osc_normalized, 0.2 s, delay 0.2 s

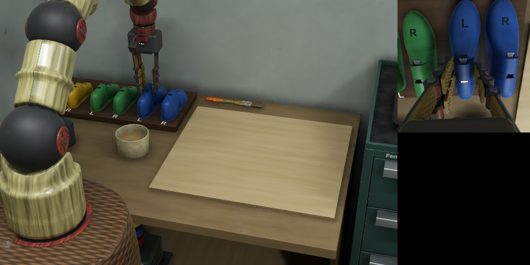R 787 57 875, 0 0 -100, -2 -100 0, 30. Base. Camera -885 -600 1822, 81 24 -53, 27 -96 -2

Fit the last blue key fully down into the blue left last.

[0.000, 0.003, -0.011, 0.000, 0.000, 0.000, 1.00, 0.000, 0.000, 0.000]
